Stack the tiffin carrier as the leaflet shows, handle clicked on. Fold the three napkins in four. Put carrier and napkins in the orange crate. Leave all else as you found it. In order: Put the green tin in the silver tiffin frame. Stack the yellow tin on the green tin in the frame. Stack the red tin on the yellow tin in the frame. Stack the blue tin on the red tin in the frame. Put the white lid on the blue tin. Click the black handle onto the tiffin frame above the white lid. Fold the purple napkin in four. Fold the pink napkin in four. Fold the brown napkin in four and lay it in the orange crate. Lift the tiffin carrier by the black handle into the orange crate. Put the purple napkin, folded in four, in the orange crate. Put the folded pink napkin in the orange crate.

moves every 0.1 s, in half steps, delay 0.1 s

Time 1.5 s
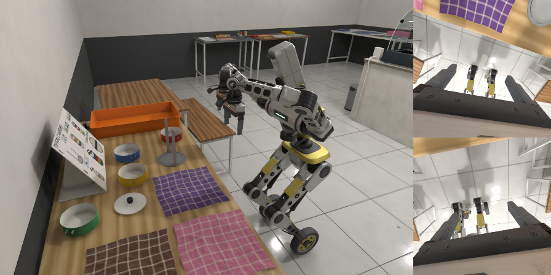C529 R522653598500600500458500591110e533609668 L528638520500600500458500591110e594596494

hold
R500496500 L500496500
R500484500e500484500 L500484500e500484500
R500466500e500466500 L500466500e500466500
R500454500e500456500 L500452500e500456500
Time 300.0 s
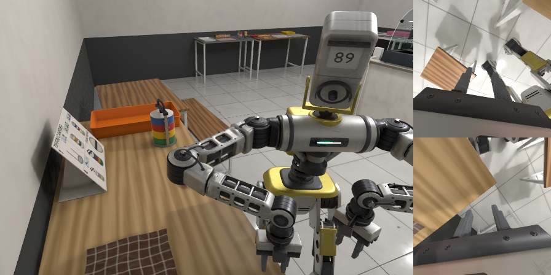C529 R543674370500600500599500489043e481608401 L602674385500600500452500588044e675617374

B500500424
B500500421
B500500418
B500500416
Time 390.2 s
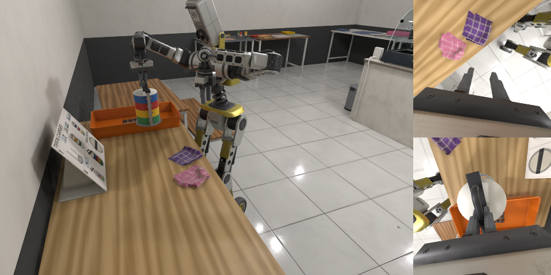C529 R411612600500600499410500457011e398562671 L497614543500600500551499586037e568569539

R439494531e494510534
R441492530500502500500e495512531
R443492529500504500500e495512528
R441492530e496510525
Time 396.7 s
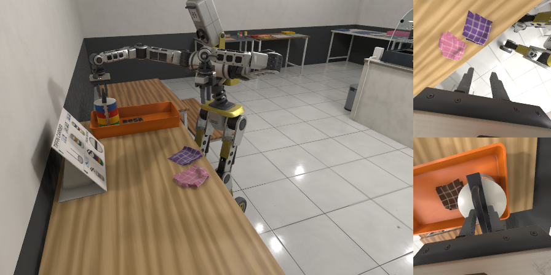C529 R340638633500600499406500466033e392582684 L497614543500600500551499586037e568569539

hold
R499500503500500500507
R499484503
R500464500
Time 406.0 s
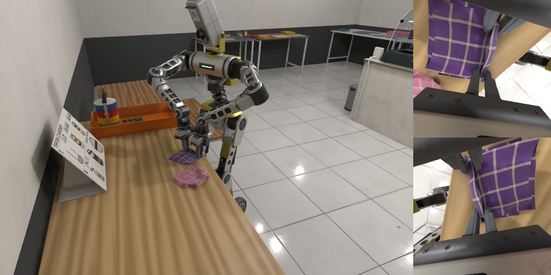C529 R470692561506599488438494422012e425604616 L487692547488599504562505579012e555601533

R499502498
hold
L500502500500500500495
L500502500500500500495
hold
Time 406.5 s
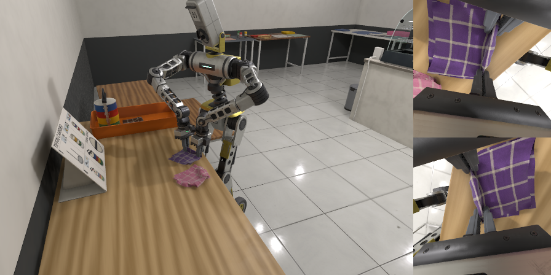C529 R470692561506599488438494422009e425604616 L487692547488599504562505579003e555601533

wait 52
R500492500 L500492500
R499480498 L500480500
R496464498 L498466497
R495456496 L497458495
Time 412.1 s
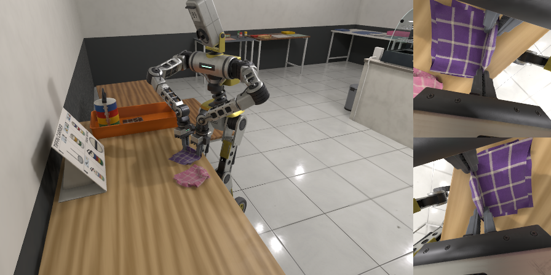C529 R469689560506599488438494422009e424603617 L487689547488599504562504579003e555600533

R496470498 L497468495
L499488498
R500500500
hold
R500496500502500499500 L500496500
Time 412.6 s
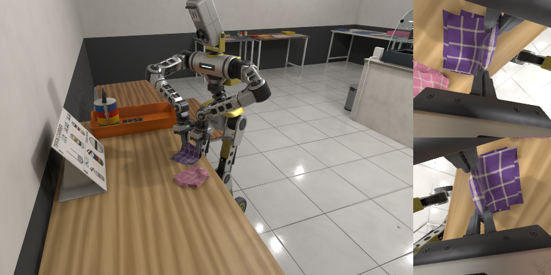C529 R469684560506599488438494422009e423600617 L486684546488599504562505579003e557597533

R498472497e499482498 L498474497502500499500
R493446492503500498500e494466501 L493448492503500498500e501468502
R490430490503500498500e491462505 L489430488503500498500e503464501
R488426486502500496500e493464504 L488424486502500496500e503464501
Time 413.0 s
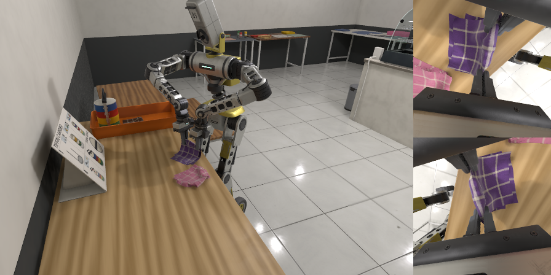C529 R468679559507599489438496422009e422597617 L486679545488599505562503579003e557594532

R488422486504500495500 L489422485504500495500
R489418488 L490420487
R493418492 L493418492502500499500
R498422497502500499500 L497420495
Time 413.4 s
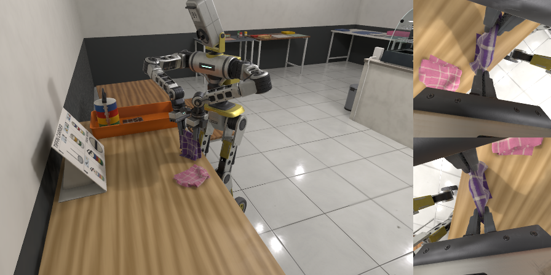C529 R466662557510599491438499422009e420589619 L483662543490599507562500579003e558587533

R499434498 L498434497
R499450498e504468502 L499450498
R500472500e504478500 L500472500
R500490500
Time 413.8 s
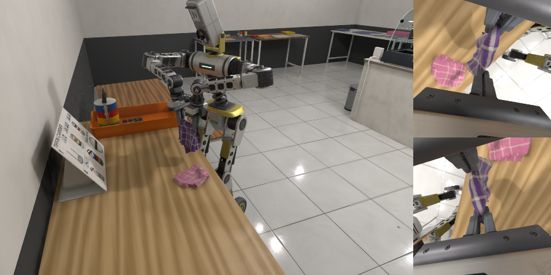C529 R465648556510599492438500422009e420582620 L483648542491599508562500579003e559583534

hold
hold
hold
hold
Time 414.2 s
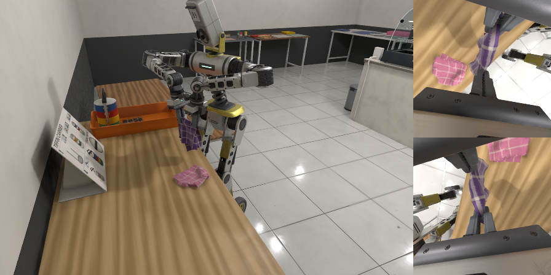C529 R466646556510599492438500422009e420581620 L483646542491599508562500579003e559582534

hold
hold
hold
hold
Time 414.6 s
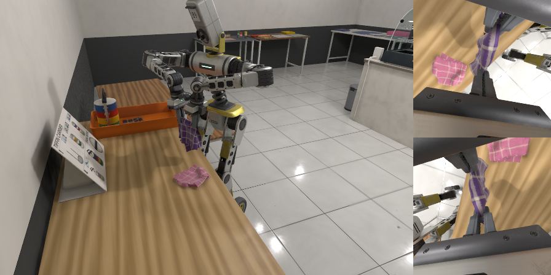C529 R465647556510599492438500422009e420581620 L483647542491599508562500579003e559582534

hold
hold
hold
hold
